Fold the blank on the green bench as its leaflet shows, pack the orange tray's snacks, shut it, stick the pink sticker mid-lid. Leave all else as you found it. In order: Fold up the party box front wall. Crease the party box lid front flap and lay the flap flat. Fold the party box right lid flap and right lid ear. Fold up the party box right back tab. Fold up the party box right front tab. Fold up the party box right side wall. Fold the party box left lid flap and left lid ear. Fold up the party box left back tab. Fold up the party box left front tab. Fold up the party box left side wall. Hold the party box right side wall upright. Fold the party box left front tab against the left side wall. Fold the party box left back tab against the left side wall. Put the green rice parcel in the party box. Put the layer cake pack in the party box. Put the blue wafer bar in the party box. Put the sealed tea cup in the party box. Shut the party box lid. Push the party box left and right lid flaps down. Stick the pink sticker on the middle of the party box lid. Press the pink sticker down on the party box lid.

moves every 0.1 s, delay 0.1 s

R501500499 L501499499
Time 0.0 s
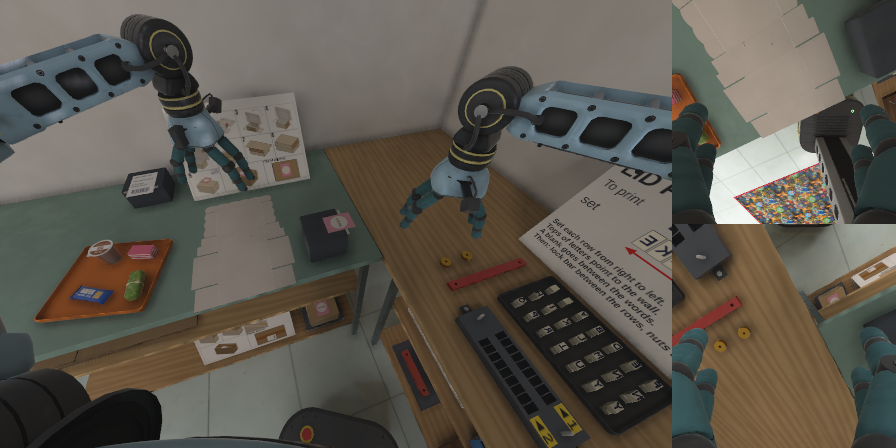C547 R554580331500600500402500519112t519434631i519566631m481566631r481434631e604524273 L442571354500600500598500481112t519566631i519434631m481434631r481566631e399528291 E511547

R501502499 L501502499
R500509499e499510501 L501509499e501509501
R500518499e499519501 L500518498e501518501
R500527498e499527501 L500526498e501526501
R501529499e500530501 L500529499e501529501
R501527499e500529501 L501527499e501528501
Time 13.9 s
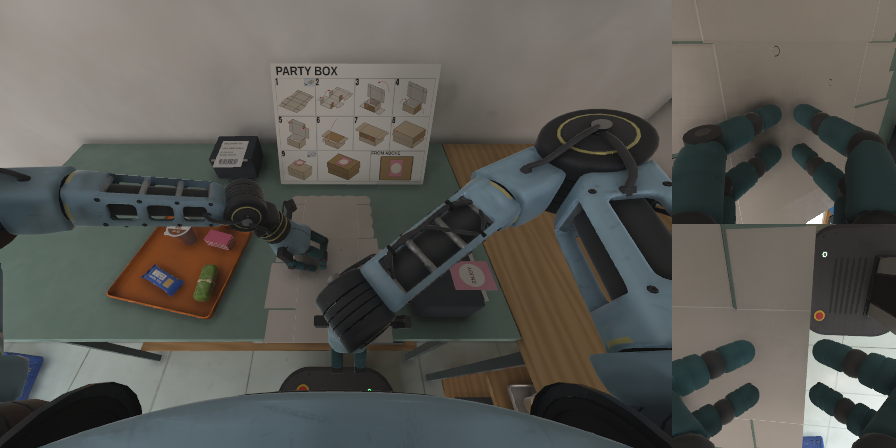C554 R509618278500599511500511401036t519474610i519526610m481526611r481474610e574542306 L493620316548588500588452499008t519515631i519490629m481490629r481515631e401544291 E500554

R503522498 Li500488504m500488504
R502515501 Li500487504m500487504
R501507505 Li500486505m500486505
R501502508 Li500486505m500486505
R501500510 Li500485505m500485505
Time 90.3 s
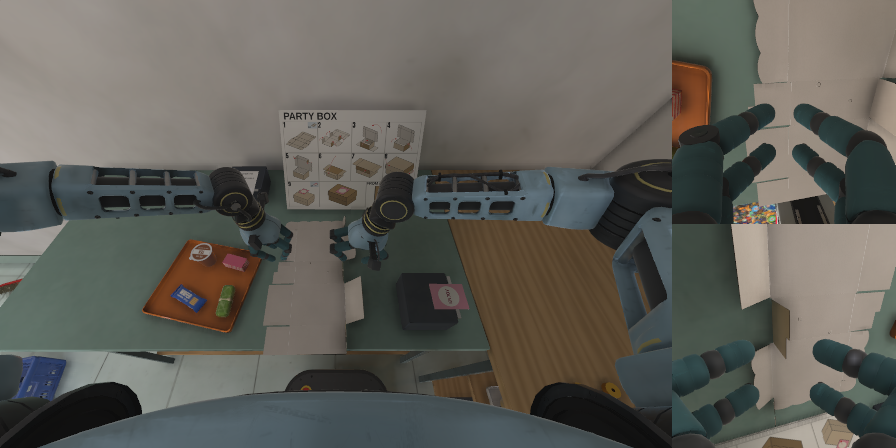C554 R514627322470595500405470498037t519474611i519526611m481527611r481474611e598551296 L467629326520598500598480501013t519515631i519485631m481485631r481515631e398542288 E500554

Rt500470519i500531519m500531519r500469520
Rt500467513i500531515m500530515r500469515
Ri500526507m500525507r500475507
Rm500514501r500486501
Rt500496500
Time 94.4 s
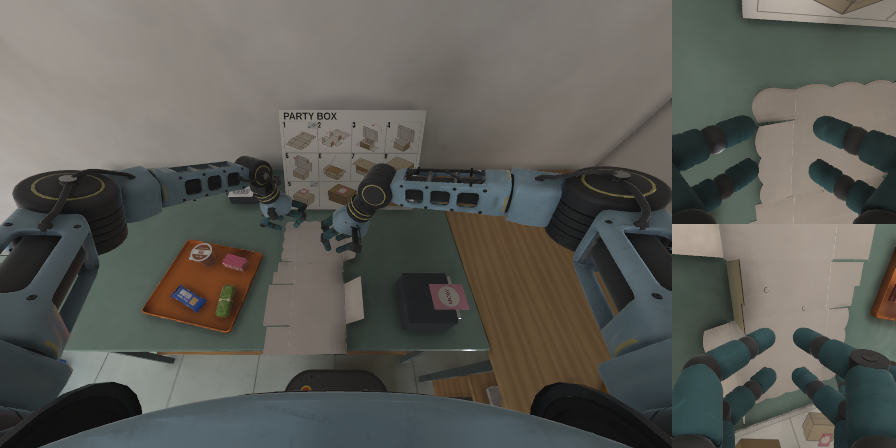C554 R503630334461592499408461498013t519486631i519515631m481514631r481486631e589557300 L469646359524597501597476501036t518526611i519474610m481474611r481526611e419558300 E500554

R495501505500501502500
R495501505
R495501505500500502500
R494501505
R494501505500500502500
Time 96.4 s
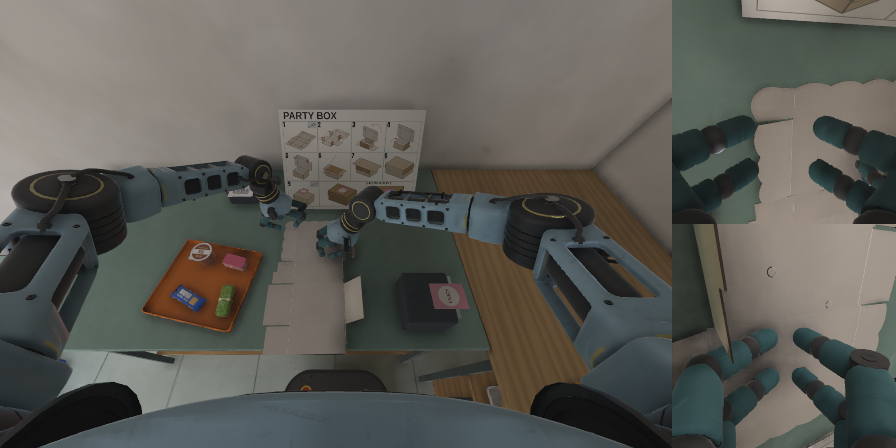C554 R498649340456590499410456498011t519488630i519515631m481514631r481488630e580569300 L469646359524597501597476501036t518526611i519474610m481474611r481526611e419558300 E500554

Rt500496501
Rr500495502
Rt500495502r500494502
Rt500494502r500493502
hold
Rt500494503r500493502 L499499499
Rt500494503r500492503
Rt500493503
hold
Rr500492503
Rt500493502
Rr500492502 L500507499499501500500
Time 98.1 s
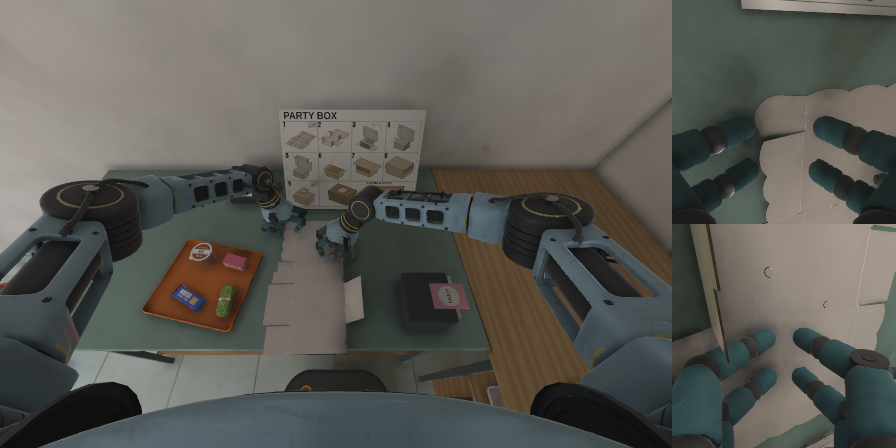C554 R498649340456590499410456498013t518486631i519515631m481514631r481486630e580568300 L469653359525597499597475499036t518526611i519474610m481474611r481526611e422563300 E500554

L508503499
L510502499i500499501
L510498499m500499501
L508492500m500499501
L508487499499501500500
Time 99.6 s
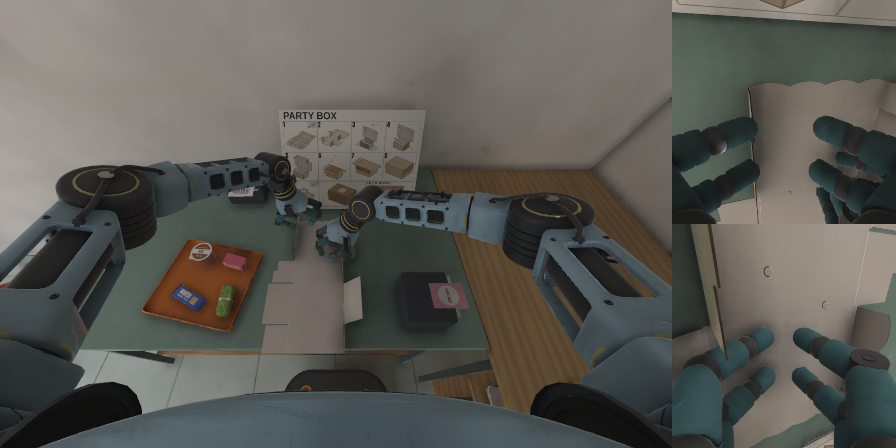C554 R498648340456590499410456499014t519485631i519515631m481514631r481485631e580569301 L480645360525597497597475502035t518526611i519475609m481474610r481526611e428559304 E500554

L516508500501498508500m500499501
Rr500493503 L514510500501498512500
L511511500501499514500
L508511500501499514500
Rt499494502r500493502 L507511500501500514500
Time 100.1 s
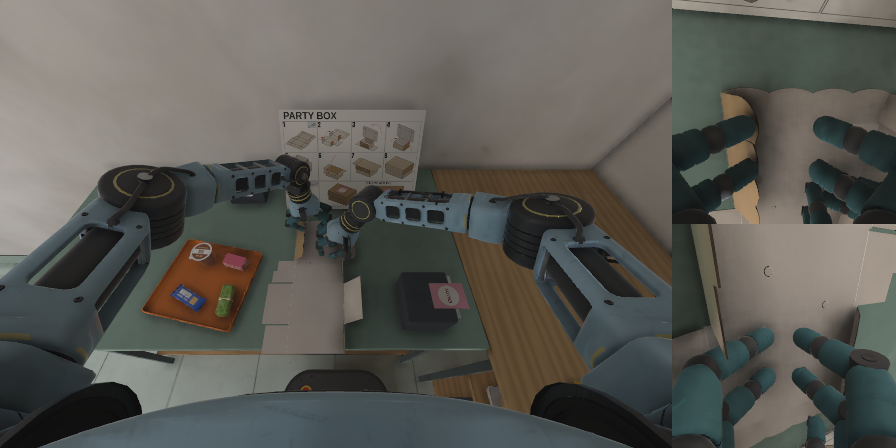C554 R498648340456590499410456499013t519485631i519515631m481514631r481485631e580568301 L486649360513599497599487505036t518526611i519474611m481473611r481526611e438560305 E500554

L505510499501500512500
hold
hold
R500505499
hold
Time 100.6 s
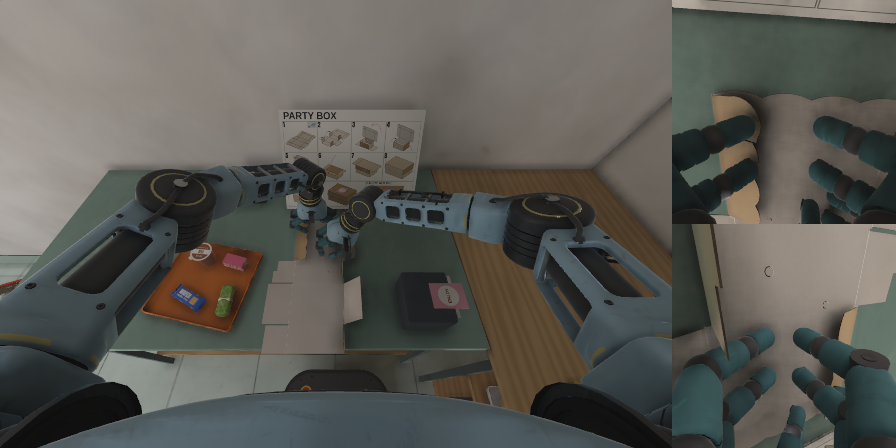C554 R498649340456590499410456499013t519486631i519515631m481514631r481486631e579569301 L487652360500600498600500505036t518526611i519474611m481473611r481526611e447562305 E500554

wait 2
L494500500500500505500
L488500500500501511500
Rt499493502 L484501499500502515500
L483501498500502517500
L482501498500502518500
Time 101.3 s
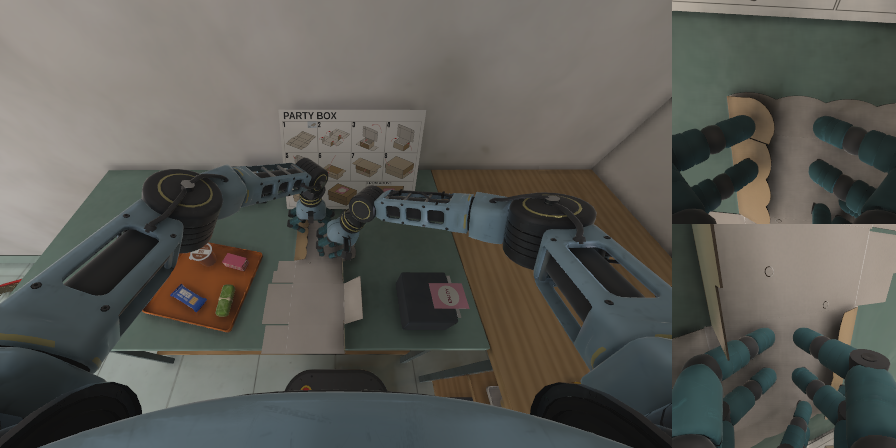C554 R498649340456590499410456499013t519486631i519515631m481514631r481486631e580569301 L484652360491600498600509504036t518526611i519474611m481473611r481526611e450562305 E500554

L483500499500502517500
L483500499501501513500
L483499499
L484499498
L484498499500500501500
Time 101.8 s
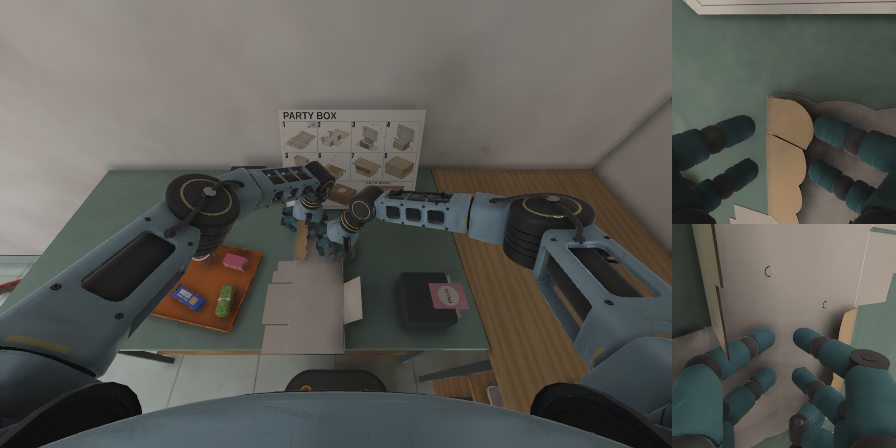C554 R498649340456590499410456499013t518486631i519515631m481514631r481486631e580569301 L477652359472596499596528502036t518526611i519474611m481473611r481526611e454563304 E500554

L484498499
L484497499499500499500e483498502
Rt500492501r500492502 L483495499500500495500e472493503
L484493497500500489500e459490502
L488495485500500485500e449484500
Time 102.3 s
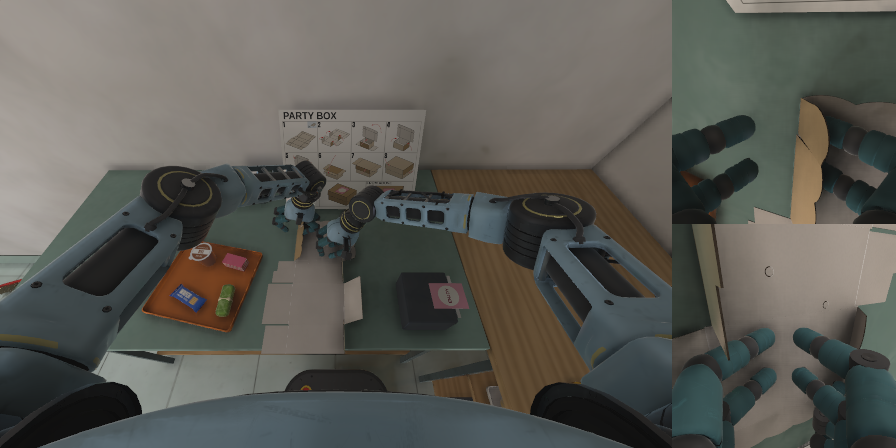C554 R498649340456590499410456499013t518486631i519515631m481514631r481486631e580569301 L470652359472596499596528502036t518526611i519474611m481473611r481526611e447561305 E500554

L492498472500500483500e443485496
Rt500495501i500499499m500499499r500496501 L488501472500500487500e453488495
Rt500502500i500493498m500493498r500505499 L483503481e465494493
Rt500506498i500488495m500488495r500511496 L484503491
Rt500510496i500483492m500483492r500517493 L490502496
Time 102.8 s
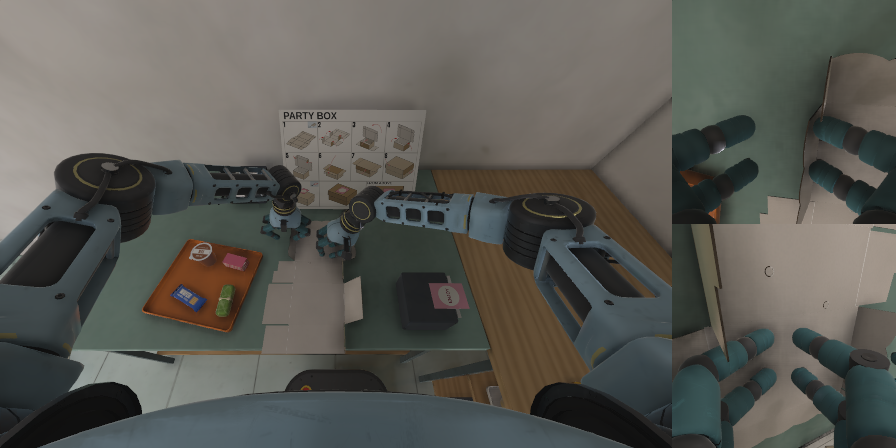C554 R498649340456590500410456499012t518486630i519513630m481513631r481486630e580569301 L466651352489599501599511502036t518526611i519474611m481473611r481526611e428555304 E500554

Rt500507498i500488495m500489495r500513495
Rt500494503i500509504m500509503r500492503
hold
R500500498t500494503
R498495498t500494502 L501495499500500497500
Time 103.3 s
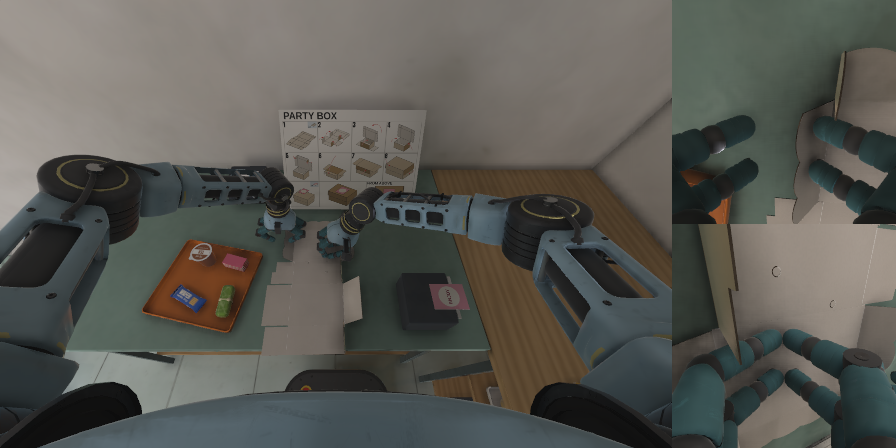C554 R498650339456590499410456499003t518490629i519509629m481510630r481491629e580569300 L463652351491600500600509502036t518526611i519474611m481473611r481526611e425555303 E500554

R493485499t500494502r500494502 L504486500500500492500
R487481499500500496500t500494502r500494502e488486508 L506477500500500487500
R482484498500500490500t500498501i500501500r500498501 L507472499500500484500
R479492498500500485500t500501500 L504473489500500484500
R478496498501500481500 L501478472500500486500
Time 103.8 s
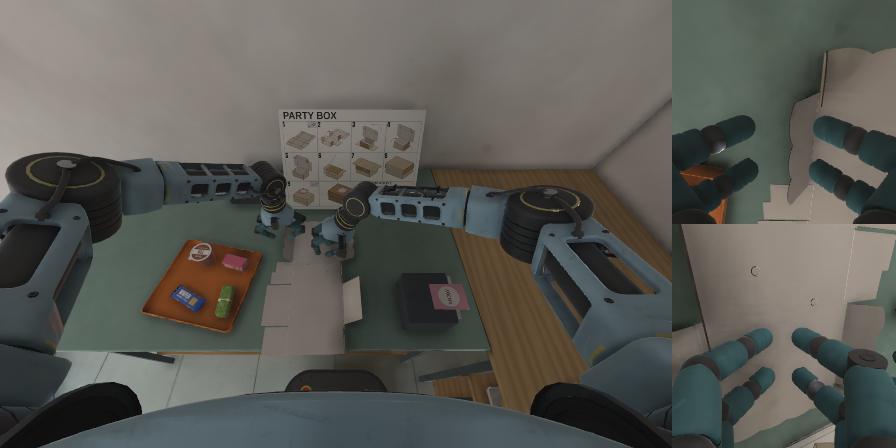C554 R494645339459591499409459499014t518484632i519514631m481514631r481484631e577565302 L465646351502600500600498502036t518526611i519474611m481473611r481526611e419552301 E500554

R482498489501501483500r500501499 L499483457500500488500
R489498471 L498486447500500490500
R496499453 L498486443499500491500e460489472
R501499443 L499486441499500491500e463490471
R503499440e512491501 L499495451499501496500
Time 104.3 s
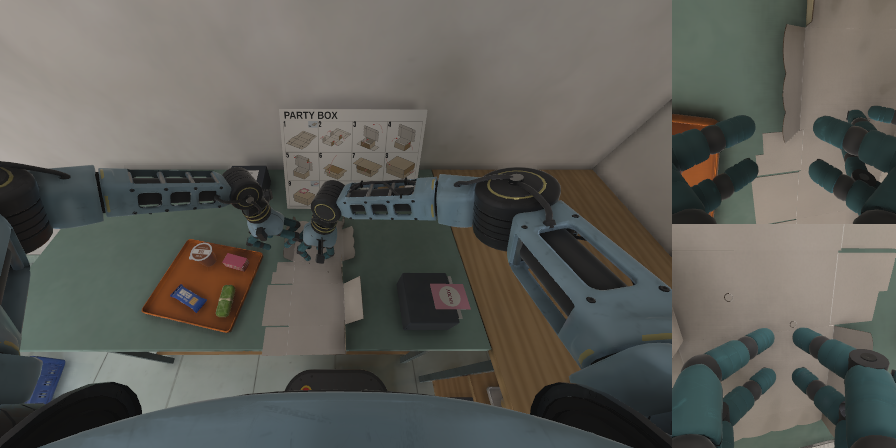C554 R489644332477597500403477499013t518485631i519514631m481514631r481485631e567561304 L466638336519598501598481502036t518526611i519474611m481473611r481526611e404548292 E500554

R502500439 L500510468499501503500
R505500447499499503500 L501523484499500511500
R511501462499499509500 L502531493499500515500
R516500476499499515500 L503527498499500514500
R519499484499500519500 L502517499500500510500
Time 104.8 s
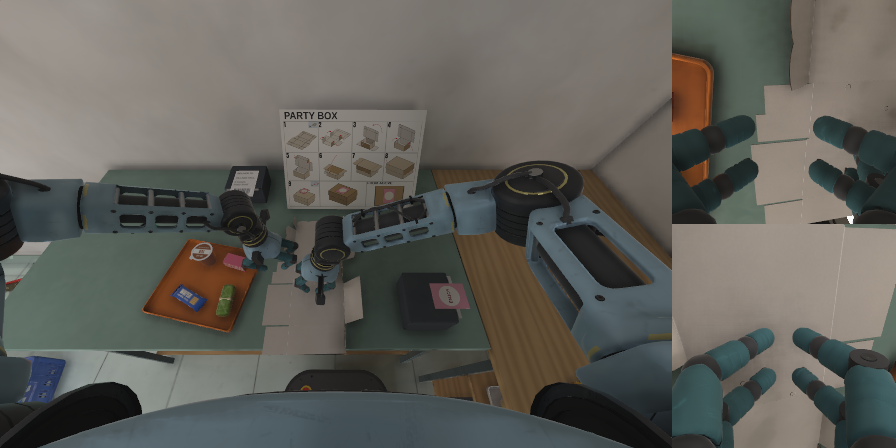C554 R490644311475597501403475499013t518485631i519514631m481514631r481485631e573559305 L465643324514599500599486501036t518526611i519474611m481473611r481526611e402547291 E500554

R519499487499500520500
R519499488499500520500
R516502489499500517500
R510508493
R505513496e506507495 L501500499
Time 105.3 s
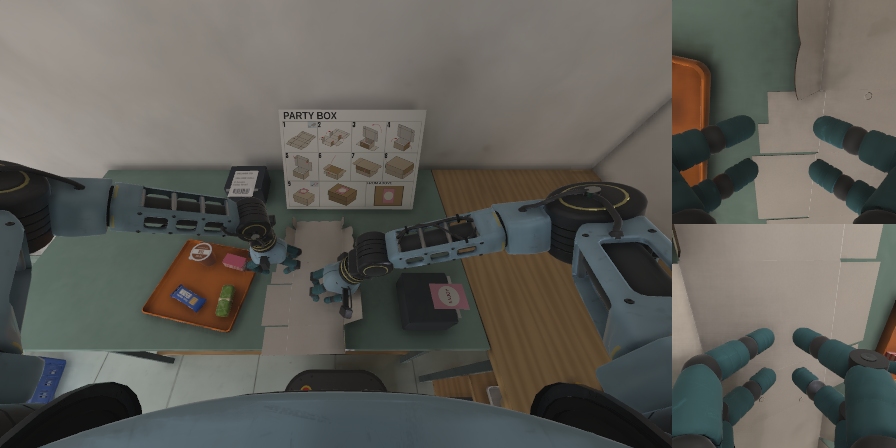C554 R496644305451587500413451499013t518485631i519514631m481514631r481485631e591562298 L465647323505600500600495501036t518526611i519474611m481473611r481526611e406549294 E500554

R502516498500500502500e498506499
R500513499
R500509499
hold
Rr500498501
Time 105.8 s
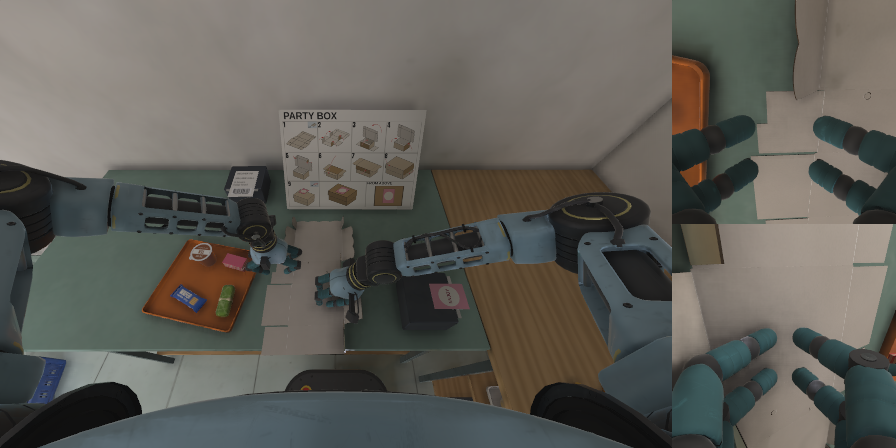C554 R497649305446584499416446499011t518488630i519514631m481514631r481487630e593565297 L465647323505600500600495501036t518526611i519474611m481473611r481526611e406549294 E500554

Rt500496501r500497502
R499502499
Rt500495502r500496503 L499502500
Rt500494502r500495503 L499513499
Rr500494503 L498524499
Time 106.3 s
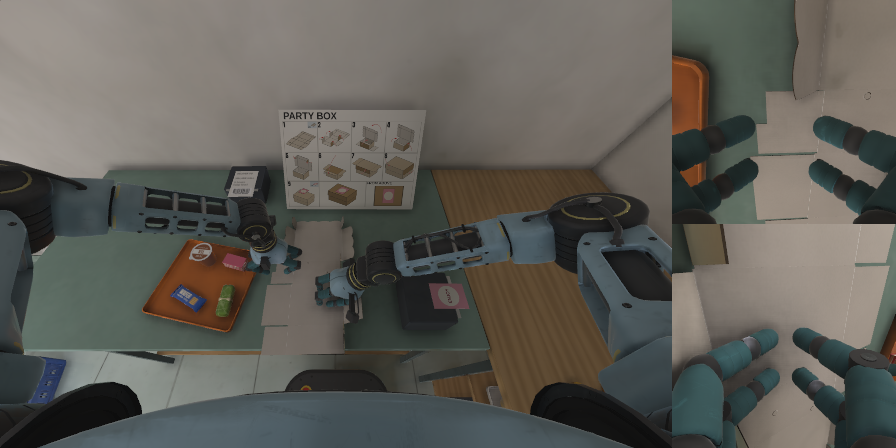C554 R497649305446584499416446499010t518488630i519514631m481514631r481489630e593565297 L465648324505600500600495501036t518526611i519474611m481473611r481526611e406549295 E500554

Rt501493502r500493502 L498526499
Rr500493502 L499520499
Rr500492502 L503511499
Rt500493502 L507505499
Rt500493503r500492502 L510502499
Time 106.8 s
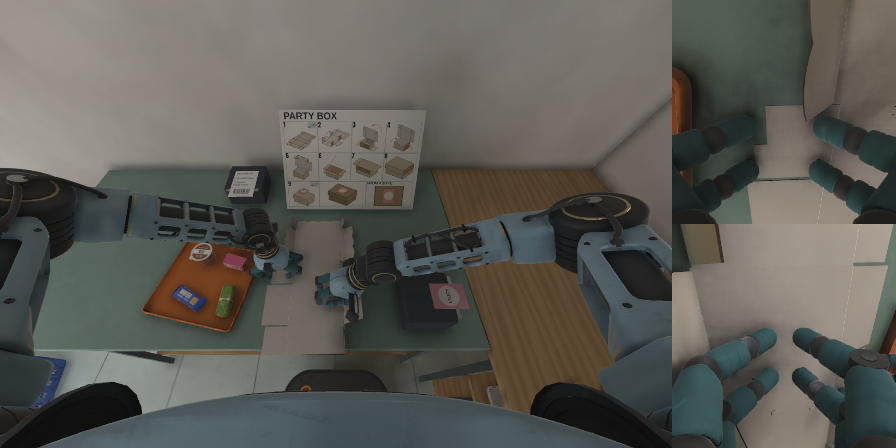C554 R497649305446584500416446499011t519487630i519514631m481514631r481488631e593565297 L465655324505600500600495501036t518526611i519474610m481474610r481526611e408553296 E500554

Rt500493503 L511501499
Rt500493503r500492502 L511494499
L510487499500500498500
Rt500493502r500492502 L508482499500499493500
L507480499500499488500m500504497
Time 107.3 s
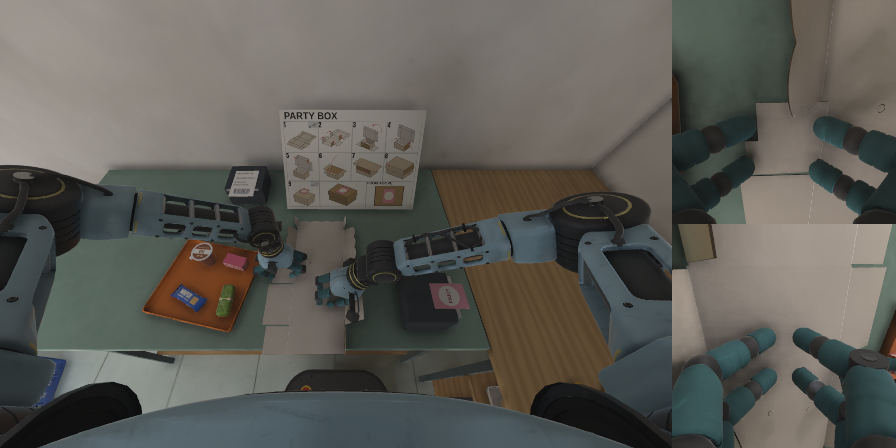C554 R498649305447585499415447499012t519486631i519514631m481514631r481486631e593564297 L468653324505600500600495501036t518526611i519474611m481470614r481526611e410553297 E500554

Rt500492502r500492503 L507481499500499484500m500505496
L507482499501500484500m500505495
L512482499501500488500m500506495
L517482500500500492500m500506495
L523484500500499493500
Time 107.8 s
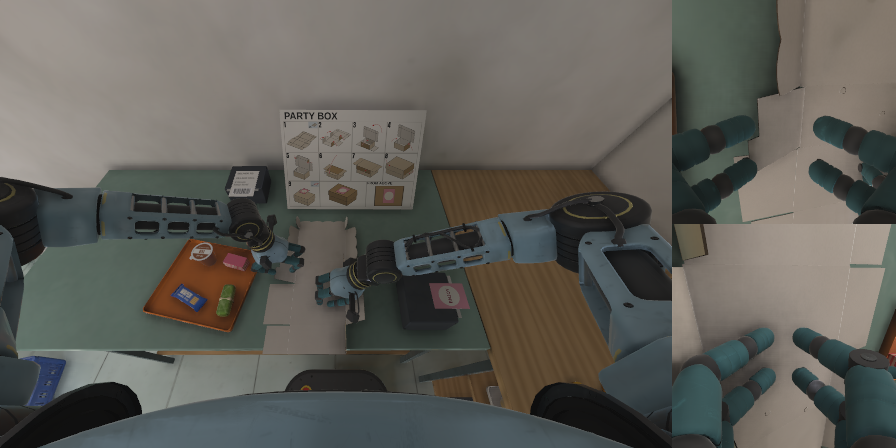C554 R498648305447585500415447499013t519485631i519514631m481514631r481485631e593564297 L470645324523597500597477501036t518526611i519474611m481473611r481526611e402551292 E500554

L526487500500499493500m500503497
L527492500500499491500
R500505499t500493503 L527496500500500491500m500498503
L526500500500500490500m500496505
L525504500501500491500m500494506
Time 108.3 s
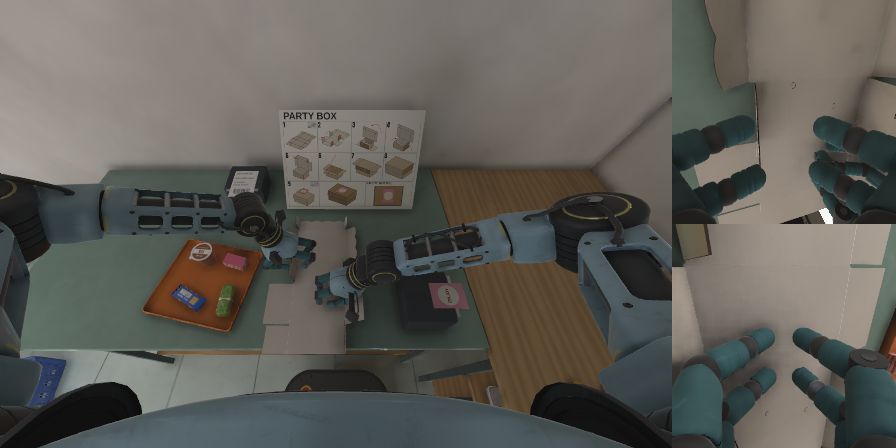C554 R497649305446584500416446499013t519486631i519514631m481514631r481486631e593565297 L480640324532595499595468501036t518526611i519474611m481480604r481526611e403551293 E500554

L523509500501499493500m500492508e511508507
L520515500m500489509
L517519500m500494505
L513521500500500500500m500498500
L505519499500500506500m500501499
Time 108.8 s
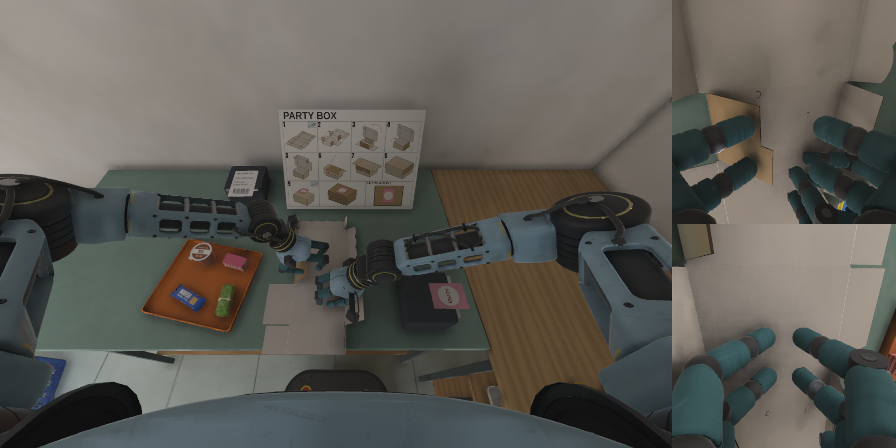C554 R497648305446584499416446499012t519486631i519514631m481514631r481486631e593564297 L488645324539592500592461502036t518526611i519474611m481472612r481526611e407555295 E500554

L498514499500500513500
Rt499492502 L493509499500500518500
L491507500500500521500
L491507500500500522500
L490507500500500523500
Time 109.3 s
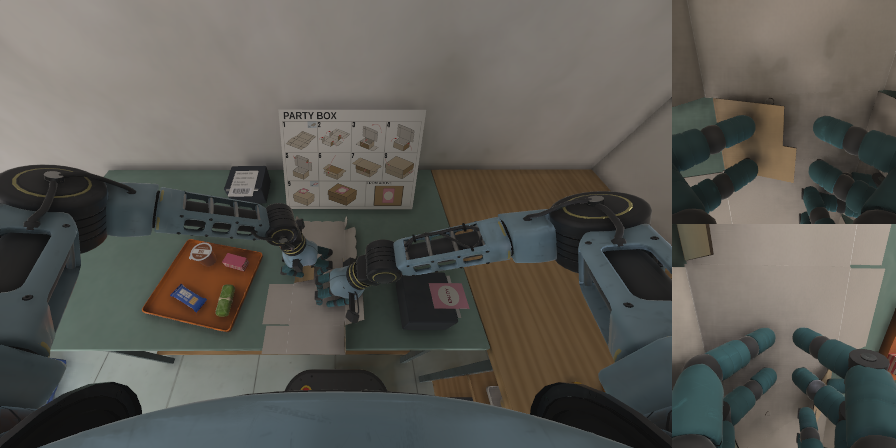C554 R497648305446584499416446499012t518486631i519514631m481514631r481486631e593564297 L487651324520598499598480502036t518526611i519474611m481473611r481526611e415555300 E500554

Rr500491502 L490507500500500523500
Rt500491502 L489506500500500522500
L484503500500500516500
L479500499
L474498499
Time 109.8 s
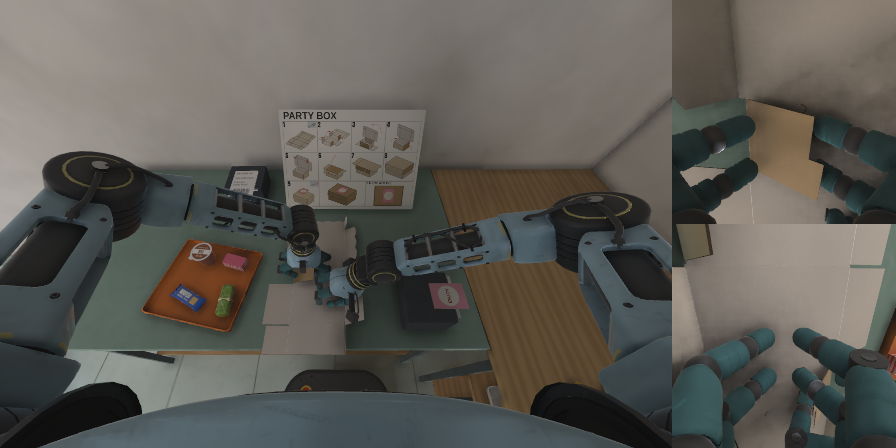C554 R497648305446584499416446499013t519486631i519514631m481514631r481486631e592564297 L481653324492600499600508502036t518526611i519474611m481473611r481526611e427554304 E500554

L473496499
L478489499e482488495
L483482499e485483496
L487480499e487484496
L489484499
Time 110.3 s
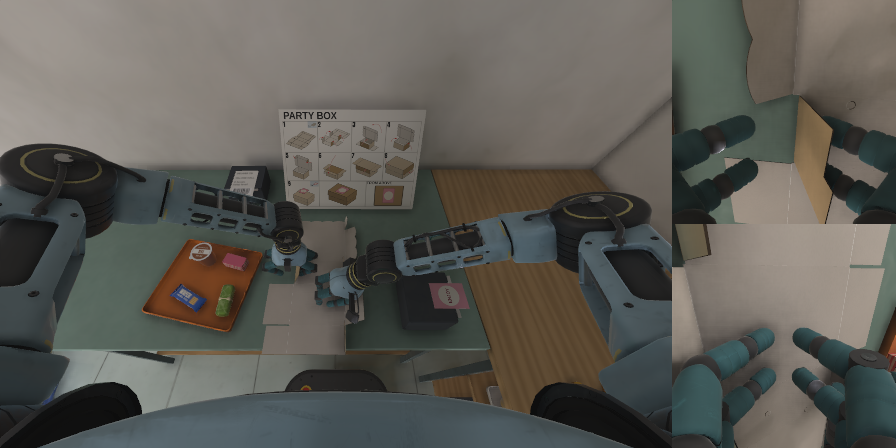C554 R497648305446584499416446499013t519485631i519514631m481514631r481485631e593564297 L473649324491600499600509502036t518526611i519474611m481473611r481526611e420550302 E500554

Rr500491503 L492490499
hold
hold
hold
hold
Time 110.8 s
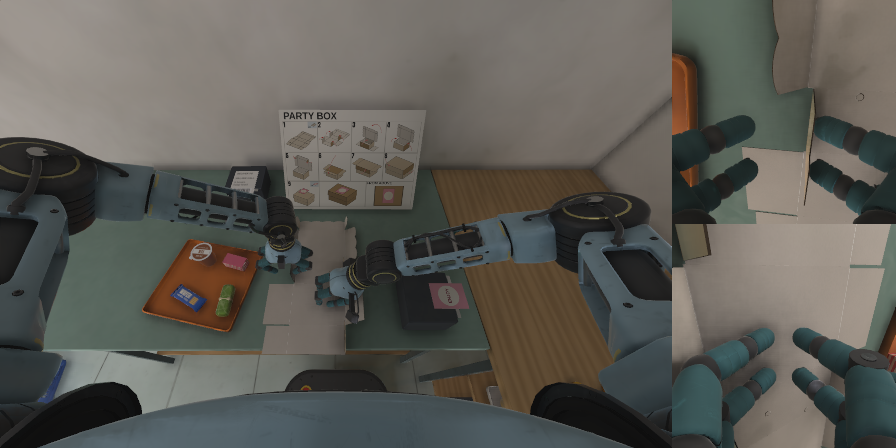C554 R497648305446584500416446499013t519485631i519514631m481514631r481485631e593565297 L470646323490600499600510502036t518526611i519474611m481473611r481526611e417547301 E500554

L500500500
L500497500
L502484500
L504471497
L504473483500500496500
L503483468500500492500
L501494456500500489500
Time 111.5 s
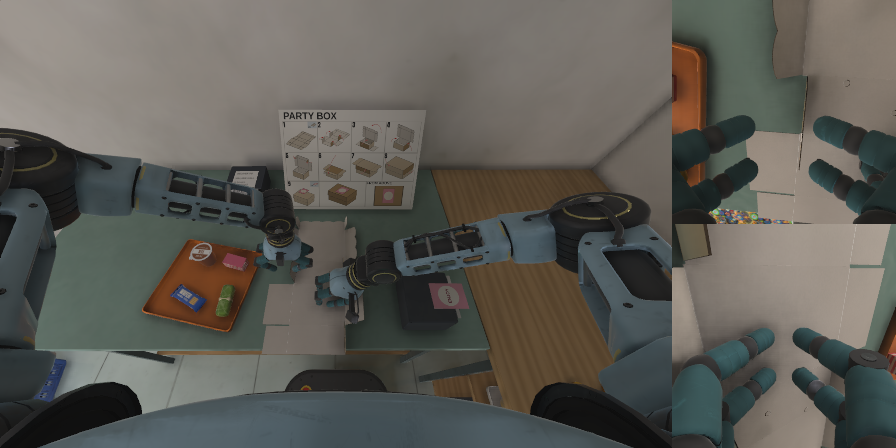C554 R497648305446584499416446499013t519485631i519514631m481514631r481486631e593565297 L471639321492600499600508502036t518526611i519474611m481473611r481526611e415544300 E500554

L499499450500500487500
L495505447500500487500e461513474
L491510445500500487500e457525465
L488514444499500488500e455529459
L486515445499500488500e456531451
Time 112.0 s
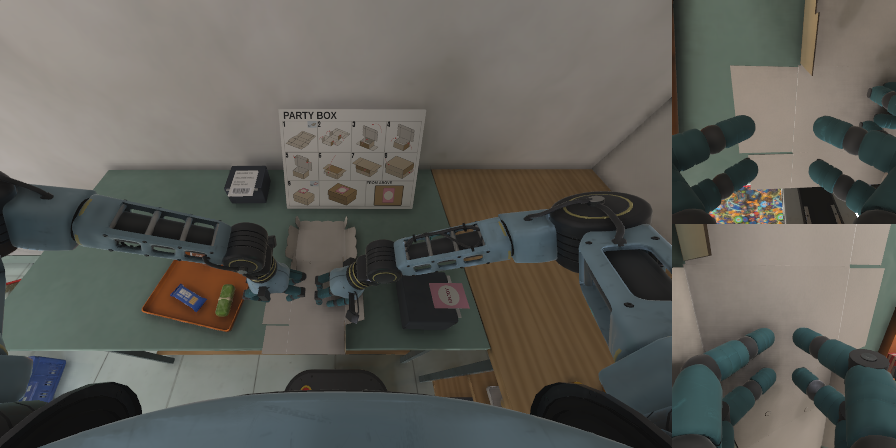C554 R497648305446584500416446499013t519485631i519514631m481514631r481485631e593564297 L470640301510600500600490502036t518526611i519474611m481473611r481526611e401546291 E500554

L485515444500500488500e458529443
L485514447500500489500e464523442
L489510462500500492500
Rt500492503 L494505479
hold
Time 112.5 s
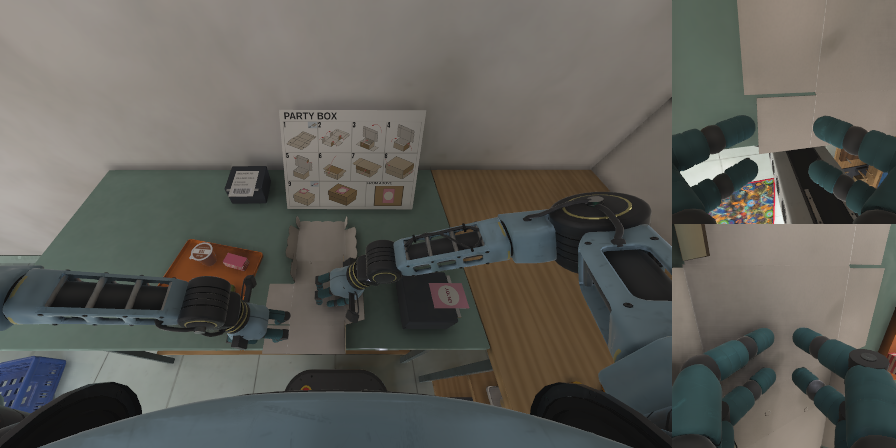C554 R497648305446584500416446499013t519485631i519514631m481514631r481485631e593565297 L465645281524597500597476502036t518526611i519474611m481473611r481526611e385557271 E500554

Rr500492503
hold
Rt500492502
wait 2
L500501500
Rr500491502
L500501500
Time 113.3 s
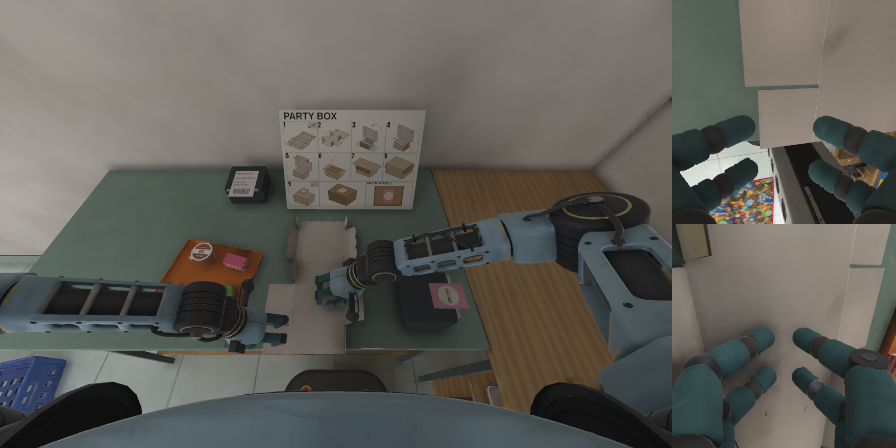C554 R497649305446584500416446499013t519486631i519514631m481514631r481486631e593565297 L465646280525597500597475502036t518526611i519474611m481473611r481526611e384557269 E500554

hold
hold
L502513500501501500500
L503524501501502500500
L503526501
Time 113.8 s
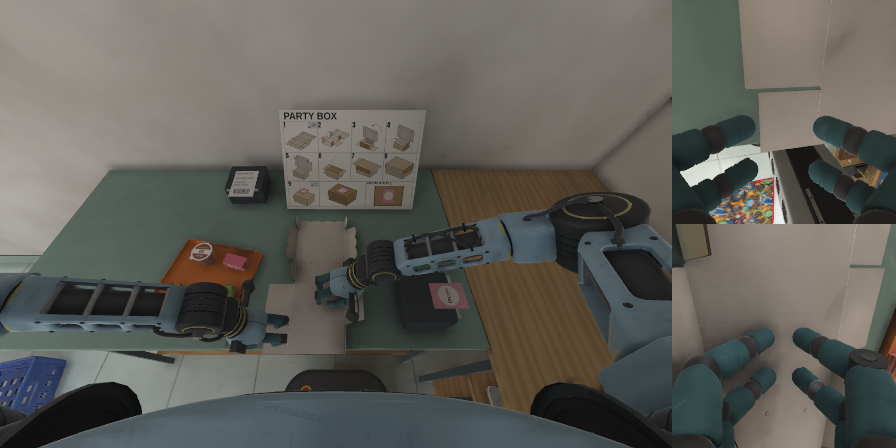C554 R497649305446584499416446499013t519485631i519514631m481514631r481486631e593565297 L465648281525597500597475501036t518526611i519474611m481473611r481526611e384558269 E500554

L502520500
L504511499
L507505499
L510503500
L511501500
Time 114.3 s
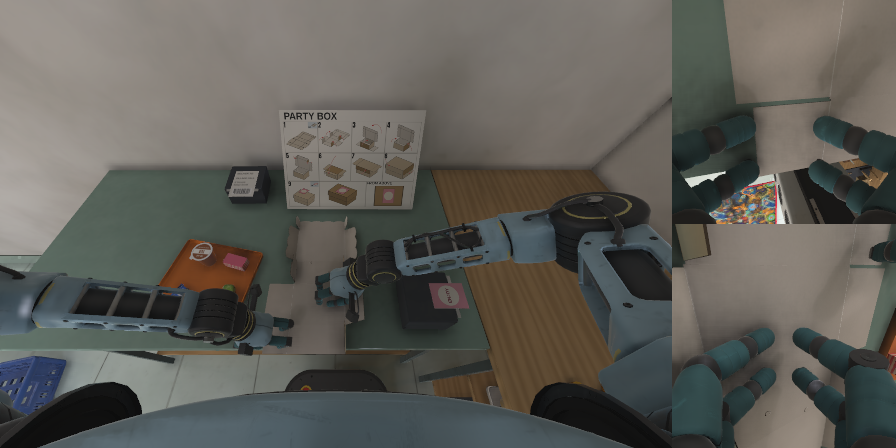C554 R497649305446584499416446499013t519485631i519514631m481514631r481485631e593565297 L466654281525597500597475500036t518526611i519474610m481474610r481526611e387562273 E500554

L509493500i500499501
L509485500i500499501
L510478500
Rt500493502 L513475500
L516476501500501500500
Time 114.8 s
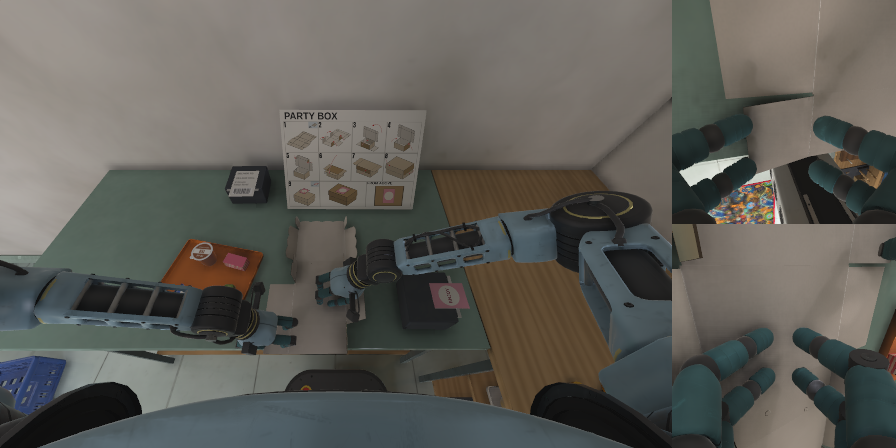C554 R498648305447585499415447499014t519484631i519514631m481514631r481485631e593564297 L469649281525597500597475500038t518526611i519472612m481472612r481526611e389562274 E500554

Rt500494502 L520479500500501499500i500502498m500502498e509496515
Rr500493502 L524483501500501497500i500502498m500502498
L526487500500501494500i500502498
L527491500500501492500
Rt500494502 L528495500500501490500
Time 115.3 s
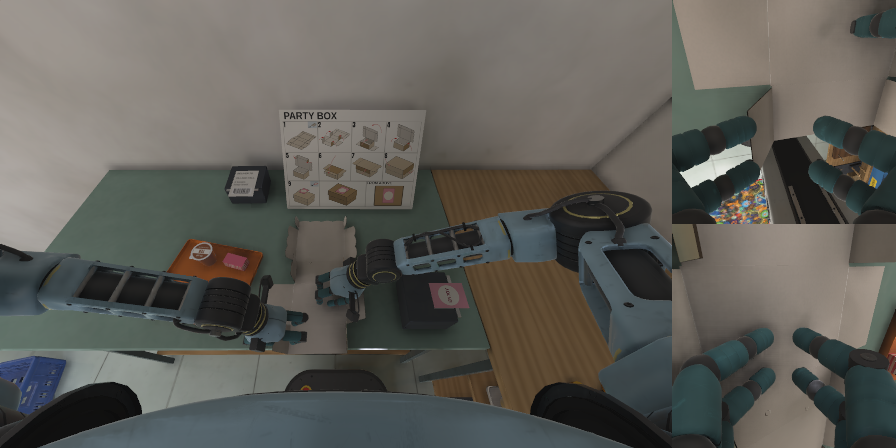C554 R497648306447585499415447499014t519485631i519514631m481514631r481485631e593564298 L477641281527596500596473500035t518526611i519475609m481475609r481526611e391560278 E500554

Rt500494502 L527500500500500490500i500499502
L526503499500500490500i500498502
Rt500494502 L522508499500500493500m500499501
L520513499
L516519499
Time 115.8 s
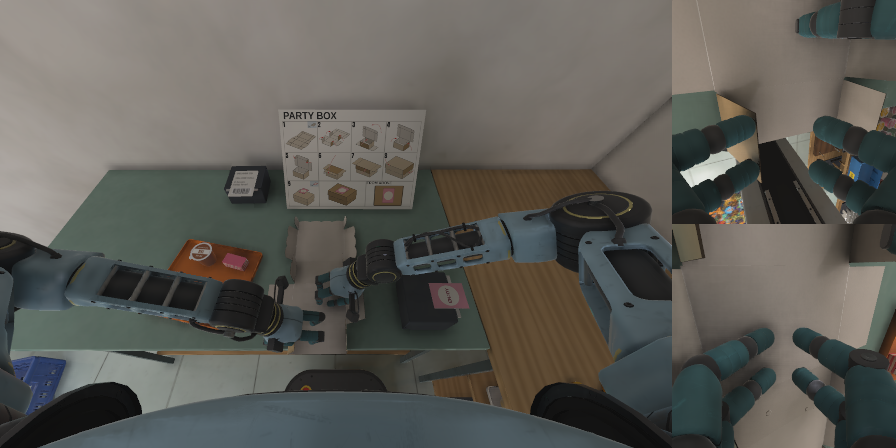C554 R497648305447585499415447499013t519485631i519514631m481514631r481485631e593564297 L487642281538593500593462499036t518526611i519474611m481474610r481526611e394564281 E500554

L512523499500500500500
L505520499500500507500e519512513
L498514499500500513500e523506518
L493509499500500519500
L491508500500500521500
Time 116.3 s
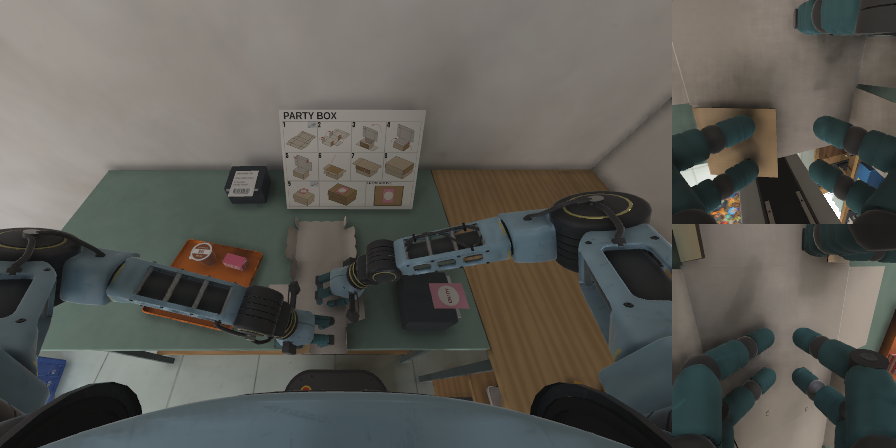C554 R497648305447585499415447499013t519485631i519514631m481514631r481485631e593564297 L490650280531595500595469499036t518526611i519474611m481474611r481526611e401569286 E500554

L491507500501500522500
L491507500501500522500
Rr500493503 L491506499501500523500
L489506500500500522500
L484503500500500516500
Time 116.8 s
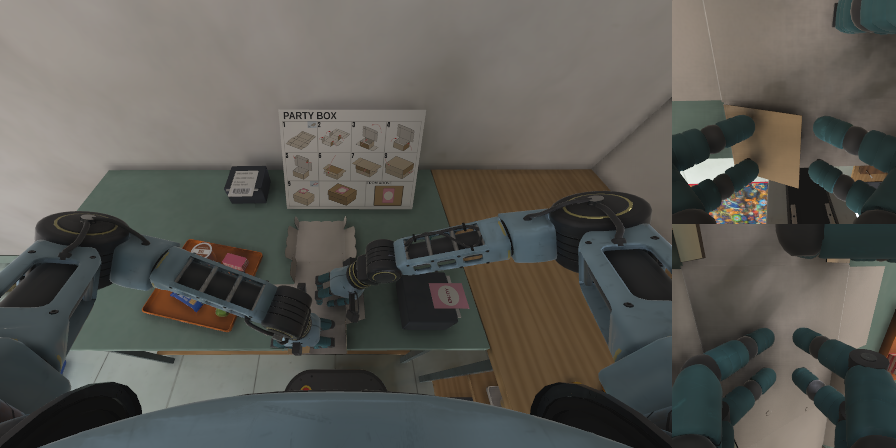C554 R497648305447585499416447499013t519485631i519514631m481514631r481486631e593564297 L486653280501600500600499499036t518526611i519474611m481474611r481526611e414571294 E500554

L478500500
L473498499
Rr500492502 L472496499
L477490499
Rr500491502 L482483500
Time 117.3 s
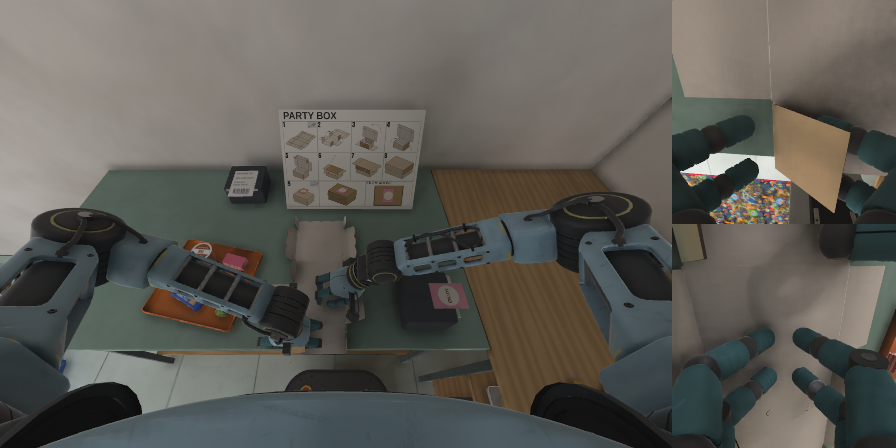C554 R497648305446584500416446499013t519486631i519514631m481514631r481486631e593564297 L476652280490600500600510499036t518526611i519474611m481474611r481526611e413570294 E500554

L487481500
L489484500
L492490499
hold
Rt500494503
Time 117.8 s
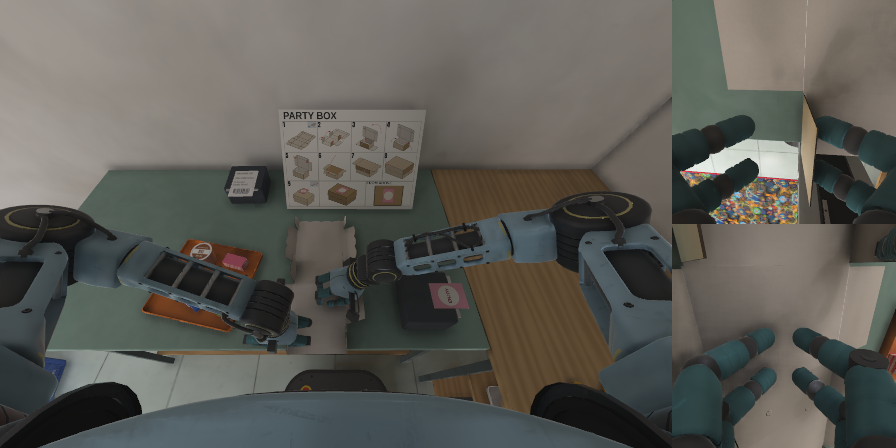C554 R497648305446584499416446499013t519486631i519514631m481514631r481486631e593564297 L472646280490600500600510499036t518526611i519474611m481474611r481526611e407565292 E500554

hold
hold
R493494499t500493502 L502484500e501490504
R488484499500500499500 L502471502500500499500
R486483499500500494500 L497470516500500494500
